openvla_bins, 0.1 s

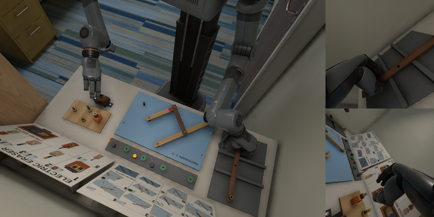R -278 -67 831, -20 80 56, 26 60 -76, 30, tips 17 23 123, 26 70 124, 6 70 124, -13 40 67. L 325 179 865, -2 47 88, -93 -33 15, 17, tips 17 -28 124, 25 -62 126, 6 -62 125, -13 -40 66. Base. Camera 1696, 3 -47 -88

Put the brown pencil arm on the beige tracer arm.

128 128 128 128 128 128 81 128 128 128 128 128 128 128 128 128 128 128 128 128 128 128 128 128 128 0 129 121 125 128 132 126 128 131 126 128 128 127 128 128 128
